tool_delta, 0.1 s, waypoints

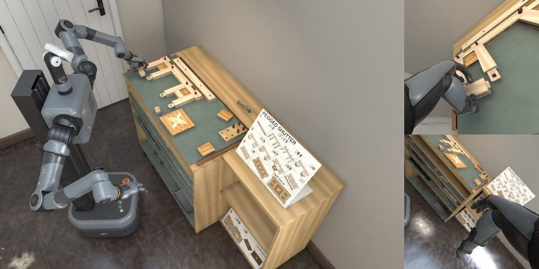R -321 1289 727, 1 100 -1, 68 0 73, 96, tips 17 -13 122, 29 106 123, 6 107 125, -18 107 121. L -420 1403 1769, 0 100 0, -77 0 -64, 16, tips 17 -24 108, 26 -67 109, 6 -45 63, -14 -43 56. Base. Camera 2294, 0 76 65, 100 0 0

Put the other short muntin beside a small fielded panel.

R500501500499500501500t500500500i500500500m500500500r500500500 L502500525499503497485t501493498i500506498m500500500r500500500 B500500500
